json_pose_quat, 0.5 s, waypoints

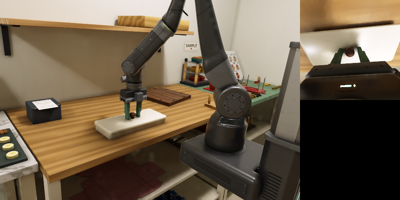R 401 182 911, 0 0 -100, -1 -100 0, 48. Base. Camera -310 741 1270, 70 -65 -30, -66 -75 6
{"arm": {"position": [0.401, 0.182, 0.911], "rotation": [0.000, -1.000, 0.004, -0.001], "gripper": 0.048}, "base": [0.000, 0.000, 0.000]}

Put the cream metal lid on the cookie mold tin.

{"arm": {"position": [0.395, 0.182, 0.949]}}
